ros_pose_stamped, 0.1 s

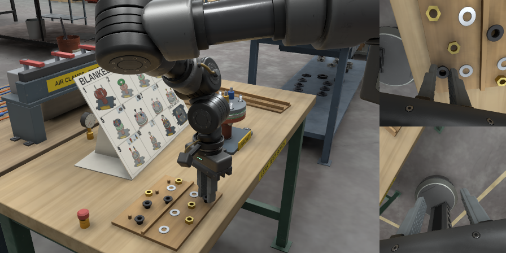R 426 -329 318, 0 0 -100, -27 -96 0, 57. L 351 358 30, 0 0 -100, 100 6 0, 20. Base. Camera -201 807 541, 73 -53 -42, -59 -81 0
right_pose: {position: {x: 0.4259, y: -0.3287, z: 0.3178}, orientation: {x: -0.991, y: 0.135, z: -0.001, w: 0.000}}
right_gripper: {position: 0.0574}
left_pose: {position: {x: 0.3513, y: 0.3576, z: 0.0297}, orientation: {x: -0.685, y: -0.728, z: -0.001, w: 0.002}}
left_gripper: {position: 0.0198}
base: {forward: 0.0000, left: 0.0000, turn_left: 0.000}

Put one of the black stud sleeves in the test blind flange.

right_pose: {position: {x: 0.4258, y: -0.3286, z: 0.3179}, orientation: {x: -0.991, y: 0.135, z: -0.001, w: 0.000}}
left_pose: {position: {x: 0.3516, y: 0.3562, z: 0.0405}, orientation: {x: -0.685, y: -0.729, z: -0.001, w: 0.001}}
left_gripper: {position: 0.0160}
